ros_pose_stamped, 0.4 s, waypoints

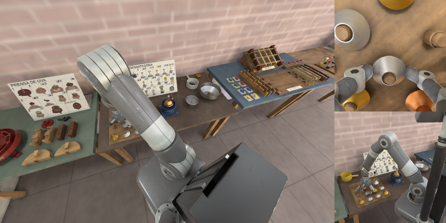R 555 71 27, 3 1 -100, 92 39 3, 50, tips 0 -40 176, 30 106 172, 0 34 178, -30 103 173. Base. Camera -4 109 792, 45 -39 -80, -65 -76 0
pose: {position: {x: 0.5548, y: 0.0706, z: 0.0266}, orientation: {x: 0.551, y: 0.834, z: 0.013, w: 0.007}}
gripper: {position: 0.0504}
thumb: {thumb_x: 0.0000, thumb_y: -0.0401, thumb_z: 0.1757}
index: {index_x: 0.0303, index_y: 0.1057, index_z: 0.1717}
middle: {middle_x: 0.0000, middle_y: 0.0336, middle_z: 0.1781}
ring: {ring_x: -0.0303, ring_y: 0.1026, ring_z: 0.1728}
base: {forward: 0.0000, left: 0.0000, turn_left: 0.000}

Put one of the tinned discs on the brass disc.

pose: {position: {x: 0.5502, y: 0.0558, z: 0.0767}, orientation: {x: 0.553, y: 0.833, z: 0.014, w: 0.009}}
gripper: {position: 0.0355}
thumb: {thumb_x: 0.0000, thumb_y: -0.0339, thumb_z: 0.1748}
index: {index_x: 0.0303, index_y: 0.1003, index_z: 0.1738}
middle: {middle_x: 0.0000, middle_y: 0.0258, middle_z: 0.1764}
ring: {ring_x: -0.0303, ring_y: 0.0967, ring_z: 0.1758}
base: {forward: 0.0001, left: 0.0000, turn_left: 0.000}
